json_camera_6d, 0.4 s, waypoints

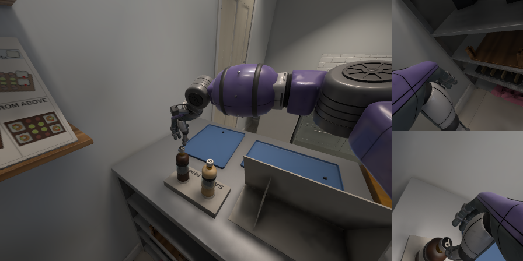R -58 32 542, 0 88 47, -56 -39 73, 37, tips 15 21 125, 24 73 126, 6 73 125, -10 40 66. L -225 608 505, 1 88 48, 39 44 -81, 96, tips 15 12 123, 21 -106 124, 4 -106 125, -13 -107 122. Base. Head -6 29. Camera 1430, 0 -88 -48
{"right": {"position": [-0.058, 0.032, 0.542], "rotation": [-0.826, 0.265, -0.497, -0.563, -0.393, 0.727], "gripper": 0.037, "thumb": [0.015, 0.021, 0.125], "index": [0.024, 0.073, 0.126], "middle": [0.006, 0.073, 0.125], "ring": [-0.010, 0.040, 0.066]}, "left": {"position": [-0.225, 0.608, 0.505], "rotation": [0.921, -0.191, 0.338, 0.389, 0.440, -0.810], "gripper": 0.096, "thumb": [0.015, 0.012, 0.123], "index": [0.021, -0.106, 0.124], "middle": [0.004, -0.106, 0.125], "ring": [-0.013, -0.107, 0.122]}, "base": [0.000, 0.000, 0.000], "head": [-0.099, 0.498]}

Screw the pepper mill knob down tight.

{"right": {"position": [-0.058, 0.034, 0.543], "rotation": [-0.826, 0.265, -0.497, -0.563, -0.393, 0.727], "gripper": 0.037, "thumb": [0.016, 0.021, 0.125], "index": [0.024, 0.074, 0.126], "middle": [0.007, 0.073, 0.125], "ring": [-0.010, 0.040, 0.065]}, "left": {"position": [-0.225, 0.609, 0.504], "rotation": [0.921, -0.191, 0.338, 0.388, 0.440, -0.810], "gripper": 0.096, "thumb": [0.015, 0.012, 0.123], "index": [0.021, -0.106, 0.124], "middle": [0.004, -0.106, 0.125], "ring": [-0.013, -0.107, 0.122]}, "base": [0.000, 0.000, 0.000], "head": [-0.097, 0.496]}
